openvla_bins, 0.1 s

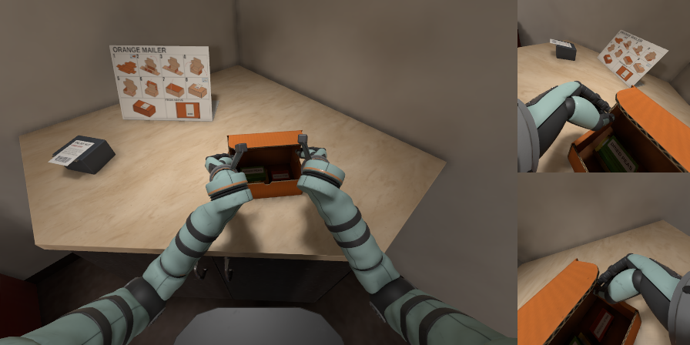R 118 -60 573, -48 -25 84, 87 -21 44, 0, tips 13 32 104, 17 45 104, 2 45 104. L -83 -41 561, 35 -30 88, 93 15 -32, 0, tips 14 -32 104, 17 -44 105, 4 -45 104. Base. Head 0 45. Camera 533, 0 -67 -74

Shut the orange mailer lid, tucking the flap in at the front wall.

127 135 128 132 136 125 0 128 128 128 128 127 127 128 128 128 126 135 130 131 123 137 0 128 128 128 128 128 128 128 128 128 128 128 128 128 128
